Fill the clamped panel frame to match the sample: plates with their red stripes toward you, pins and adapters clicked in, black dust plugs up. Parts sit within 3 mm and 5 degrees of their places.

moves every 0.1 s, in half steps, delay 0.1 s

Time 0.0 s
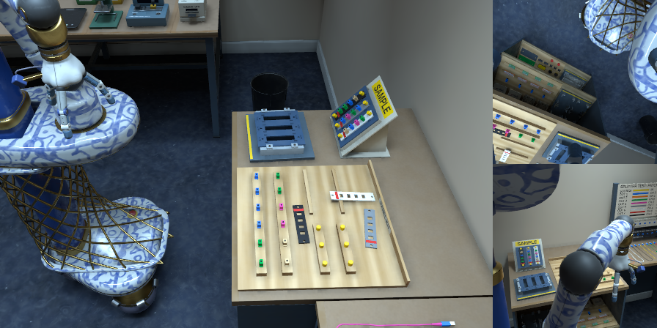C545 R397654452500600501499499600142t500418647i571541647m429541647e339591509

hold
R500500500500524500500t500506500i495497500m505497500
R500500500500560500500t500512500i490494500m510494500
R500500500500582500500t500511500i490494500m510494500
R500500500500590500500t500509499i491495499m509495499
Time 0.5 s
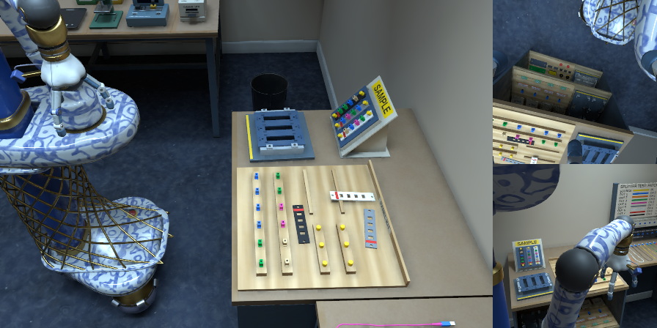C545 R397654452500600501529499596130t500427647i563536647m437536647e341590511

R500498500500590500500t500506500i491495500m509495500
R500500500500588500500t500505500i490495500m510495500
R500500500500564500500t500506500i490494500m510494500
R500500500500528500500t500507500i490494500m510494500
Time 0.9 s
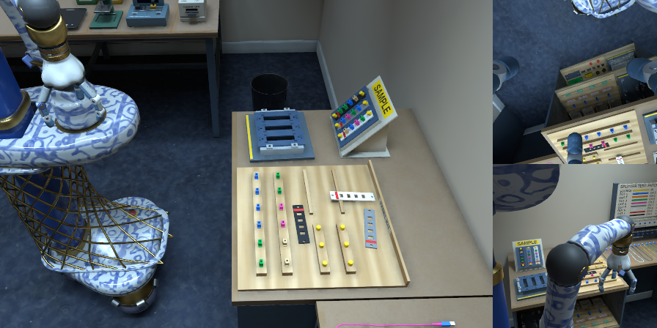C545 R397654452500600500584500554104t500436647i550529647m450529647e346588515

Rt500508500i490494500m510494500
Rt500508500i490494500m510494500
Rt500508500i490494500m510494500
Rt500508500i490494500m510494500
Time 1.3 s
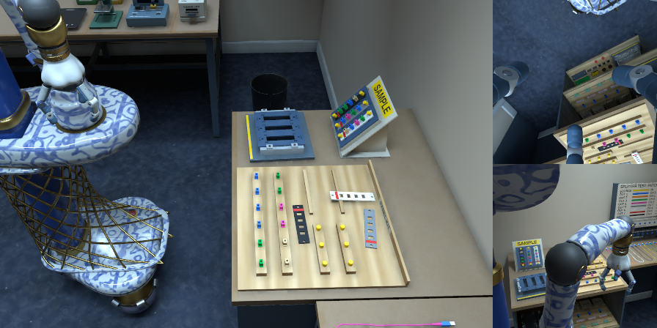C545 R397654452500600500586500552079t500446647i539522647m461522647e346588515

Rt500508500i489494500m511494500 B503496500
Rt500511500i495497500m505497500 B507489500
Rt500512500i495497500m505497500 B511482500
Rt500512500 B516474499
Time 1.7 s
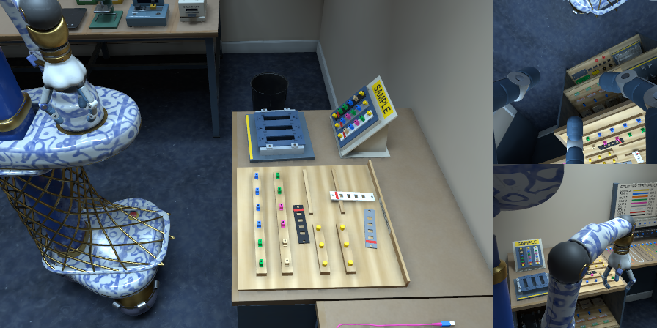C545 R400654448500600500585500552057t500459647i530517647m470517647e349588511

Rt500502500i495497499m505497499 B521467499
R503500497t500508497i487493495m513492495 B525461499
Rt500504500i500500499m499500500 B528456499
Rt500507498i495497498m505497498 B531451499
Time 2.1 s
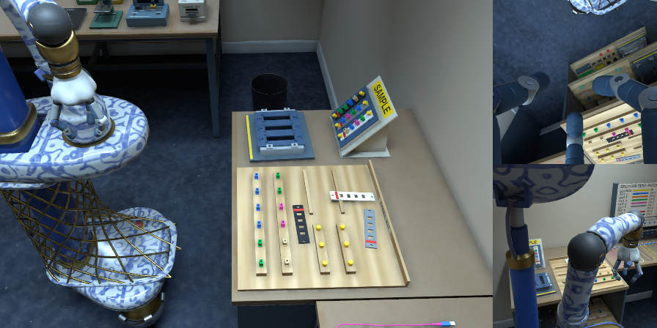C545 R409654433500600500586500552040t500467645i522513644m478512645e356588499

Rt500500501i507504502m494504502 B533448499
B535444499
Ri505503502 B536443499
B537442498
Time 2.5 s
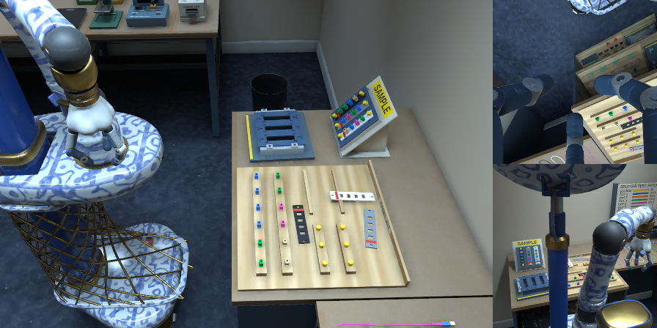C545 R426654406500600500586500551047t500468646i527516646m474515646e375588470

B536443498
B535444499
B534447499
B532450499
